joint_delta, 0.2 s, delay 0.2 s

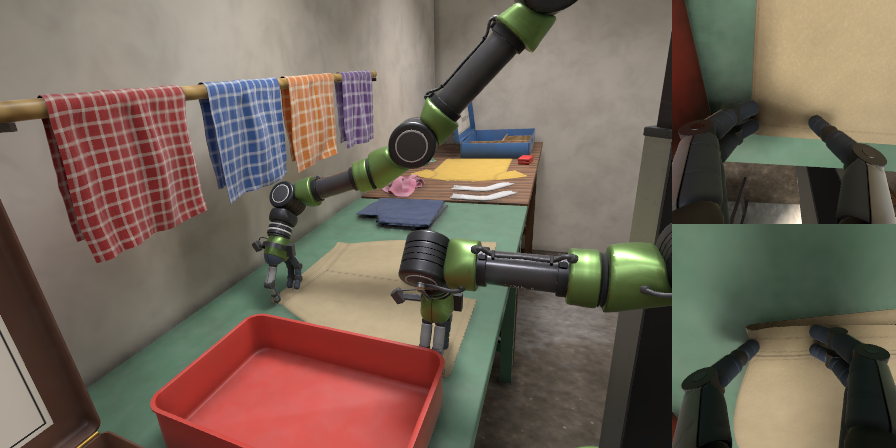R joints 25 36 38 41 -71 88, 640 -411 19, 0 -1 -100, -60 -80 1, 55, tips 0 -36 146, 12 36 147, -12 36 147. L joints -35 2 88 40 -91 89, 364 -64 18, 0 0 -100, -59 -80 0, 55, tips 0 36 145, 12 -35 147, -12 -35 147. Torso joints 688. Base. Camera 608 556 521, -11 -94 -33, -98 15 -10

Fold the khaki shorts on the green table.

R505498498503498493486t500508500i500493500m500493500 L494500496500506503485t500493500i500508500m500508500
